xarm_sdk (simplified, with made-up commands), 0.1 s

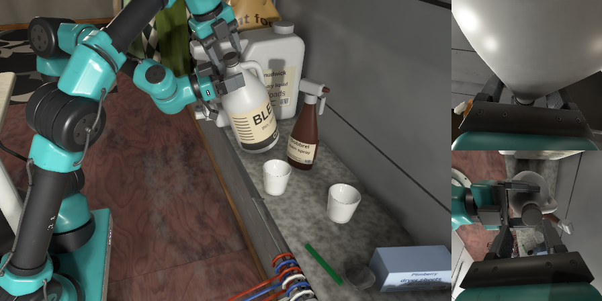R 564 46 330, 38 14 -91, 89 21 40, 54. L 599 69 265, 96 -3 29, -2 99 14, 75. Camera 400 -736 609, 17 79 -59, 98 -21 1
right.set_servo_cartesian([563.7, 45.5, 330.3, 156.3, -2.7, 104.5])
right.set_gripper_position(491)
left.set_servo_cartesian([599.0, 69.2, 264.5, 26.4, 71.4, 26.1])
left.set_gripper_position(676)

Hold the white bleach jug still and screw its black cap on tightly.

right.set_servo_cartesian([546.2, 20.5, 340.9, 152.1, -3.3, 104.7])
right.set_gripper_position(850)
left.set_servo_cartesian([606.4, 71.7, 260.9, 26.6, 73.2, 26.3])
left.set_gripper_position(632)
